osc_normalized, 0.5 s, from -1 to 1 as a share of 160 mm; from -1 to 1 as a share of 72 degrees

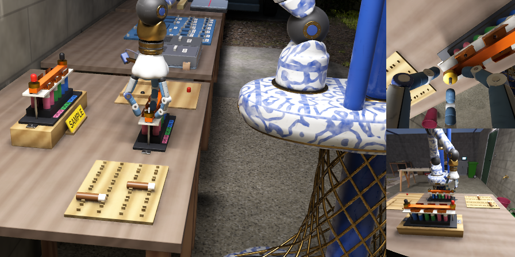R 455 221 105, 1 -1 -100, -90 -43 0, 44, tips 0 -30 147, 26 15 147, -26 15 146. Base. Camera 265 1389 557, 6 -92 -39, -99 -9 5

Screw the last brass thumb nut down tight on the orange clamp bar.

[0.000, 0.000, 0.000, -0.001, 0.000, 0.101, 0.44, 0.000, 0.020, 0.005, -0.008, -0.012, -0.001, 0.008, -0.006, -0.001, 0.000, 0.000, 0.000]
